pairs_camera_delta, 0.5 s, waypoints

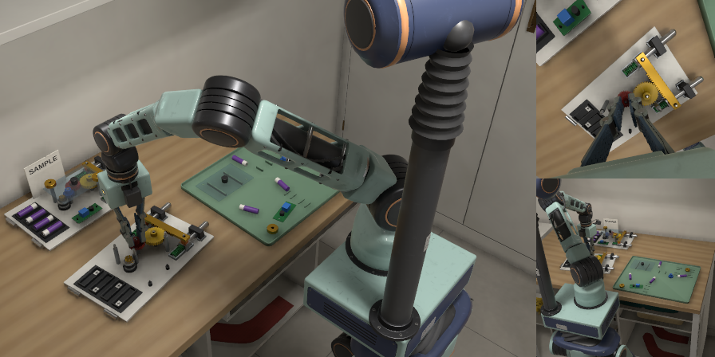R -301 128 1405, 0 76 64, 85 -34 40, 15. Base. Camera 1068, 0 -77 -64

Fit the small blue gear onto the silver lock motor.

position x=+0 y=-2 z=-1 rotation rx=-0.5 ry=+0.1 rz=-0.2 grip=+11 | base forward=-1 left=+0 turn_left=+0.0
